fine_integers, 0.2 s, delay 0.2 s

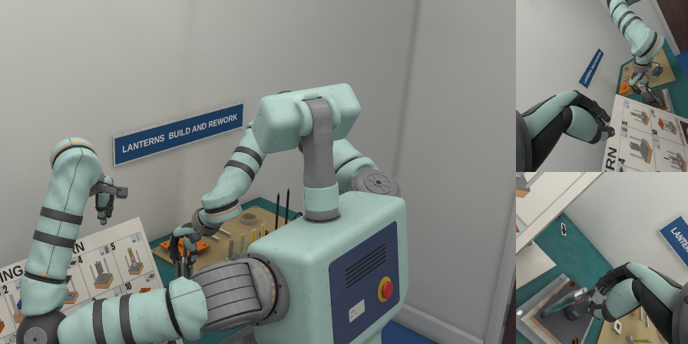R 444 -37 117, 2 0 -100, 100 -4 2, 24, tips 12 21 104, 20 57 105, 5 57 105. L 426 200 323, 10 -14 -99, -58 80 -17, 9, tips 13 -29 105, 18 -50 105, 4 -50 106. Base. Camera -573 1013 957, 57 -73 -39, -78 -63 5
44386,-3691,11738,22548,21694,269,2406,1240,2063,10436,2023,5741,10526,526,5715,10519,42603,20028,32346,-9494,29274,-2536,853,1287,-2896,10484,1771,-5030,10546,354,-4988,10556,0,0,0

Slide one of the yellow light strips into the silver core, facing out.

44389,-3700,14023,22549,21695,249,3344,1240,1563,10436,2023,6141,10526,526,6215,10518,42554,20009,32383,-9491,29266,-2513,837,1290,-2899,10487,1767,-5042,10489,355,-4980,10558,8,8,0
